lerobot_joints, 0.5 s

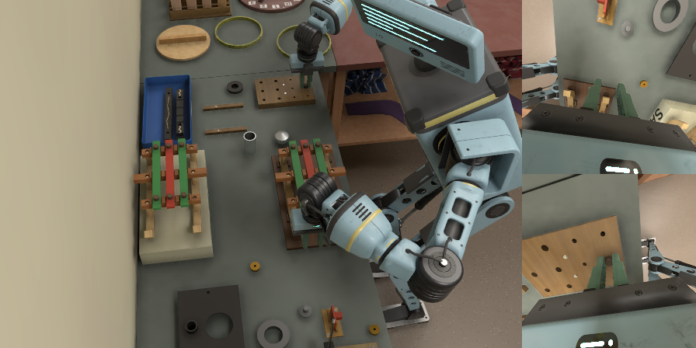R joints 91 89 -83 127 77 -75 -50, 345 -417 27, 0 0 -100, -100 0 0, 13. L joints 115 64 -79 115 92 -98 -39, 454 322 168, 0 0 -100, 100 0 0, 28. Torso joints 395. Base. Camera 661 1140 1459, -6 -63 -77, -99 12 -2
{"right_j1.pos": 91.3, "right_j2.pos": 88.7, "right_j3.pos": -83.0, "right_j4.pos": 127.2, "right_j5.pos": 77.4, "right_j6.pos": -75.3, "right_j7.pos": -49.7, "right_grip.pos": 12, "left_j1.pos": 115.0, "left_j2.pos": 64.0, "left_j3.pos": -79.4, "left_j4.pos": 114.7, "left_j5.pos": 92.4, "left_j6.pos": -98.0, "left_j7.pos": -39.4, "left_grip.pos": 25, "t1.pos": 395.4, "forward.pos": 0.0, "left.pos": 0.0, "turn_left.pos": 0.0}

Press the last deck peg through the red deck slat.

{"right_j1.pos": 95.9, "right_j2.pos": 90.8, "right_j3.pos": -76.1, "right_j4.pos": 129.9, "right_j5.pos": 85.0, "right_j6.pos": -84.0, "right_j7.pos": -50.5, "right_grip.pos": 0, "left_j1.pos": 115.0, "left_j2.pos": 64.0, "left_j3.pos": -79.5, "left_j4.pos": 114.7, "left_j5.pos": 92.4, "left_j6.pos": -98.0, "left_j7.pos": -39.4, "left_grip.pos": 25, "t1.pos": 395.4, "forward.pos": 0.0, "left.pos": 0.0, "turn_left.pos": 0.0}
